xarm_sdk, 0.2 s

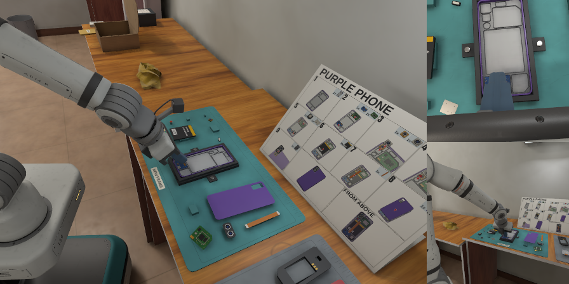R 510 40 36, 51 20 -84, 37 -93 0, 0. Base. Camera 529 -441 513, 9 75 -66, 100 -7 6
arm.set_servo_cartesian([510.1, 40.1, 35.7, 179.9, -33.3, 22.0])
arm.set_gripper_position(0)
base.move(0.0, 0.0, 0.0)

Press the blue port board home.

arm.set_servo_cartesian([510.1, 40.0, 34.3, 180.0, -33.3, 22.0])
